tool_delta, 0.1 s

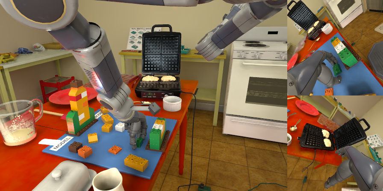R 356 175 1101, 0 100 0, -78 0 62, 96, tips 15 -12 123, 21 106 124, 4 106 125, -13 107 122, -28 104 102. L -29 389 594, 0 100 0, -34 0 -94, 44, tips 15 -17 124, 23 -76 125, 6 -76 125, -10 -40 66, -21 -39 59. Base. Camera 414, -1 35 94, 100 2 0

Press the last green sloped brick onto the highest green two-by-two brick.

R500500500500500500500t500500500 L500500500500500500491t500495501i500504500m500505500r500500500l500500500
